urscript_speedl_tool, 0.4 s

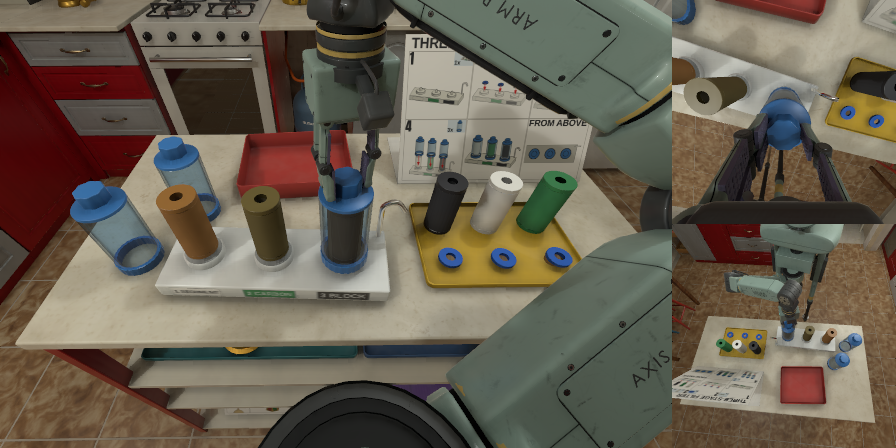R 14 257 314, 0 100 0, 96 0 27, 40. Base. Head 13 48. Camera 472, 0 74 67, 100 0 0

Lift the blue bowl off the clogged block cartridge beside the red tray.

speedl(in_tool([0.000, 0.000, -0.008, 0.00, 0.00, -0.51]), a=5)
rq_move(191)
set_base([0.000, 0.000, 0.000])
set_head([0.00, 0.00])
